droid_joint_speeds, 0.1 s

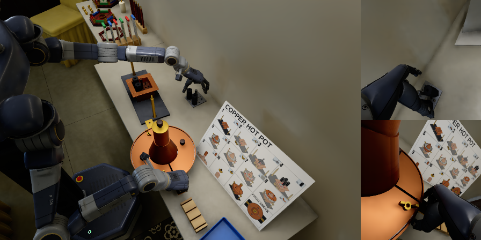R joints 104 45 -104 105 39 -53 8, 426 -354 828, 2 0 -100, 100 0 2, 37, tips 15 11 124, 15 83 126, 7 43 74, -10 40 66, -22 39 60. L joints 8 66 -62 41 49 -53 6, 704 56 884, 0 2 -100, -92 39 1, 96, tips 15 11 123, 23 -102 125, 6 -105 126, -10 -40 66, -22 -39 60. Torso joints 600. Base. Camera 287 -706 1741, 25 57 -79, 91 -41 -1

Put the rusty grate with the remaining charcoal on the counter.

[0.01, 0.00, -0.01, 0.00, -0.01, 0.00, 0.00, 0.62, 0.000, 0.000, 0.000, 0.000, 0.000, 0.000, 0.000, 0.000, 0.000, 0.000, 0.000, 0.000, 0.000, 0.000, 0.000, 0.43, 0.08, -0.34, 0.82, 0.01, -0.39, 0.52, 0.20, 0.001, -0.031, 0.003, 0.000, 0.000, 0.000, 0.000, 0.000, 0.000, 0.000, 0.000, 0.000, 0.000, 0.000, 0.000, 0.002, 0.000, 0.000, 0.00]
